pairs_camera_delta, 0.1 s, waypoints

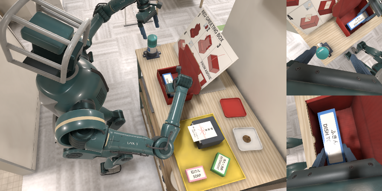R 164 -30 1009, -8 15 99, 97 -21 11, 51. L 44 -359 1002, 29 67 68, -58 69 -43, 110. Base. Camera 878, -2 -54 -84

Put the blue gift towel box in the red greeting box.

R: position x=-1 y=+8 z=+11 rotation rx=-0.5 ry=+0.5 rz=-0.2 grip=-8 | L: position x=+0 y=+0 z=+0 | base forward=+0 left=+0 turn_left=+0.0
